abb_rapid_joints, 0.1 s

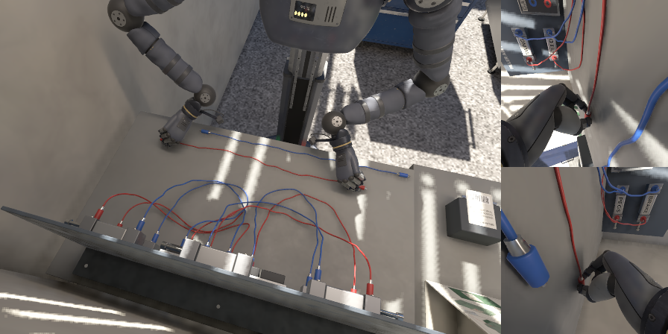R joints 25 65 -100 112 -26 -89 78, 297 -436 12, 5 -77 -64, 100 6 1, 0, tips 15 37 124, 15 60 126, 7 44 68, -10 40 60, -21 39 54. L joints -9 30 -55 109 -50 -90 39, 321 247 14, 11 76 -64, -99 13 -2, 0, tips 14 -36 124, 18 -59 126, 7 -43 67, -9 -40 59, -21 -40 54. Torso joints 865. Base. Camera 780 11 848, -46 -13 -88, -24 97 -1
T_ROB_R: MoveAbsJ [24.9,64.6,-99.5,111.7,-25.7,-89.1,77.5], vmax, fine, tool0;
T_ROB_R: g_MoveTo 0.2;
T_ROB_R: Set_thumb [14.7,36.8,124.2];
T_ROB_R: Set_index [15.5,60.0,125.7];
T_ROB_R: Set_middle [6.7,43.9,67.7];
T_ROB_R: Set_ring [-9.8,39.9,59.5];
T_ROB_R: Set_little [-21.1,39.5,53.9];
T_ROB_L: MoveAbsJ [-8.7,30.0,-55.2,109.5,-50.2,-90.2,39.1], vmax, fine, tool0;
T_ROB_L: g_MoveTo 0.0;
T_ROB_L: Set_thumb [14.2,-36.4,124.2];
T_ROB_L: Set_index [17.8,-59.2,126.4];
T_ROB_L: Set_middle [6.7,-43.4,66.9];
T_ROB_L: Set_ring [-9.4,-39.7,59.3];
T_ROB_L: Set_little [-21.2,-39.7,53.9];
Set_torso [865.1];
Set_base [0.0,0.0,0.0];

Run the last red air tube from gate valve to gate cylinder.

T_ROB_R: MoveAbsJ [25.2,66.3,-99.6,114.0,-26.1,-88.9,76.3], vmax, fine, tool0;
T_ROB_R: g_MoveTo 0.4;
T_ROB_R: Set_thumb [16.6,52.8,118.5];
T_ROB_R: Set_index [18.3,42.1,119.1];
T_ROB_R: Set_middle [6.6,43.8,65.3];
T_ROB_R: Set_ring [-9.8,40.8,57.4];
T_ROB_R: Set_little [-20.7,39.3,52.6];
T_ROB_L: MoveAbsJ [-9.0,30.8,-55.3,111.7,-49.5,-90.7,37.2], vmax, fine, tool0;
T_ROB_L: g_MoveTo 0.3;
T_ROB_L: Set_thumb [16.8,-53.8,118.4];
T_ROB_L: Set_index [19.5,-39.7,119.1];
T_ROB_L: Set_middle [6.7,-43.4,64.6];
T_ROB_L: Set_ring [-9.4,-40.8,57.1];
T_ROB_L: Set_little [-21.2,-40.7,52.4];
